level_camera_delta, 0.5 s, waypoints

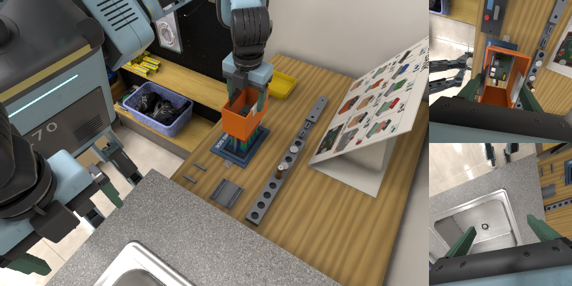R -210 363 124, 0 100 0, 65 0 76, 110. L 54 506 510, 0 100 0, 84 0 -55, 74. Base. Camera 692, -5 80 59, 100 6 0

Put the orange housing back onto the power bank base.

R500500500 L500561500500500500489
